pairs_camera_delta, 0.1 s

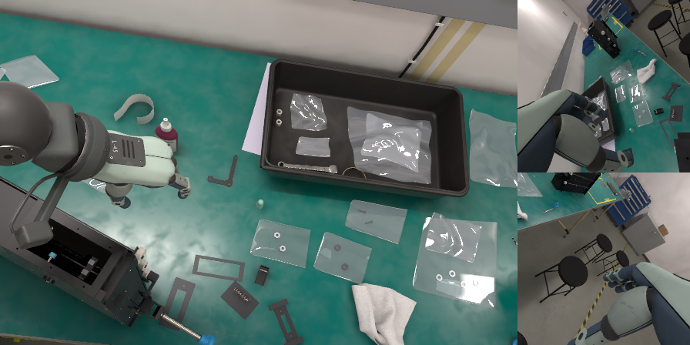R -2 439 420, -14 38 92, 99 14 9, 81, tips 13 -10 103, 18 89 104, 3 90 105, -11 90 102. L -122 28 592, -4 41 91, -98 16 -12, 37, tips 13 -5 104, 13 -72 105, 5 -37 62, -9 -34 56. Camera 883, 14 -37 -92

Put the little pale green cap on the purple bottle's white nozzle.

R: position x=+0 y=+0 z=+0 rotation rx=+0.1 ry=+0.0 rz=+0.0 | L: position x=+10 y=-4 z=+4 rotation rx=-0.2 ry=-0.7 rz=-9.0 grip=-15 thumb thumb_x=+0 thumb_y=-12 thumb_z=+0 index index_x=+0 index_y=+11 index_z=+0 middle middle_x=+0 middle_y=+0 middle_z=+0 ring ring_x=+0 ring_y=+0 ring_z=+0
